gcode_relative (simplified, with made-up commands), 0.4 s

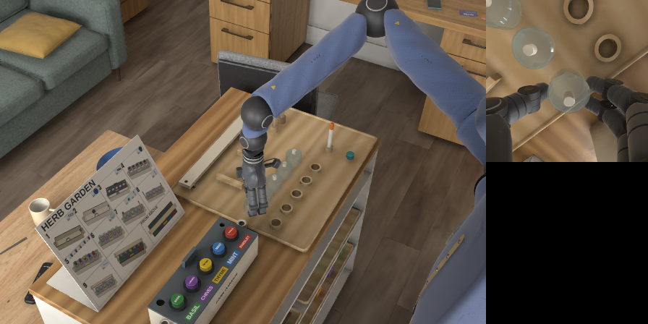R 740 -163 68, 0 0 -100, -72 69 0, 46, tips 0 -34 176, 15 34 178, -15 34 178. Base. Camera 131 930 1407, 37 -63 -68, -86 -51 0

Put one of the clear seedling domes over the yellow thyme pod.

G91 G1 X-3.7 Y39.1 Z76.5 A0.0 B0.0 C0.0 S31.3
M100 (index) 0.0 -1.7 -0.4
